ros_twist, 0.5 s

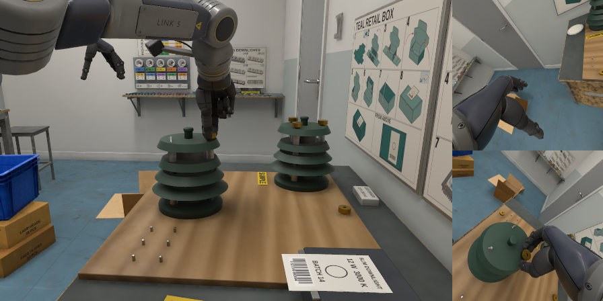R 473 -239 183, 0 0 -100, 64 77 0, 25, tips 14 26 124, 24 67 125, 5 66 125, -10 42 57, -22 41 52. L 435 273 289, 0 0 -100, -100 0 0, 96, tips 15 12 123, 21 -106 124, 4 -106 125, -13 -107 122, -28 -104 102. Base. Camera 67 -813 321, 60 76 -25, 79 -62 0

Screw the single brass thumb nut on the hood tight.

right_twist: {linear: {x: 0.001, y: -0.001, z: 0.003}, angular: {x: 0.00, y: 0.00, z: 0.00}}
right_gripper: {position: 0.027}
right_thumb: {thumb_x: 0.002, thumb_y: -0.001, thumb_z: 0.000}
right_index: {index_x: 0.000, index_y: 0.002, index_z: 0.000}
right_middle: {middle_x: 0.002, middle_y: 0.002, middle_z: 0.000}
right_ring: {ring_x: 0.000, ring_y: -0.005, ring_z: 0.013}
right_little: {little_x: 0.000, little_y: -0.005, little_z: 0.017}
left_twist: {linear: {x: 0.000, y: 0.000, z: 0.000}, angular: {x: 0.00, y: 0.00, z: 0.00}}
left_gripper: {position: 0.096}
left_thumb: {thumb_x: 0.000, thumb_y: 0.000, thumb_z: 0.000}
left_index: {index_x: 0.000, index_y: 0.000, index_z: 0.000}
left_middle: {middle_x: 0.000, middle_y: 0.000, middle_z: 0.000}
left_ring: {ring_x: 0.000, ring_y: 0.000, ring_z: 0.000}
left_little: {little_x: 0.000, little_y: 0.000, little_z: 0.000}
cmd_vel: {linear: {x: 0.000, y: 0.000}, angular: {z: 0.000}}
